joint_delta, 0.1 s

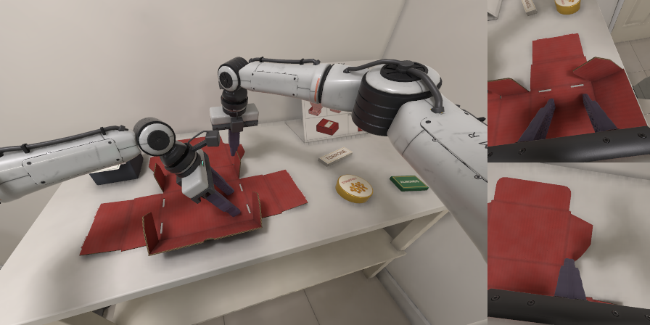R joints 102 15 -105 56 98 -78 42, 647 -131 52, 21 -1 -98, -3 -100 0, 0. L joints 89 19 -92 89 102 -60 -26, 470 -80 19, -1 -52 -86, -100 2 0, 64. Torso joints 211. Base. Head -16 39. Camera 150 -23 411, 75 -22 -63, -28 -96 0

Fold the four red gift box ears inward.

R497499500492500501494500 L491494489497489505501501 T499 B500500500
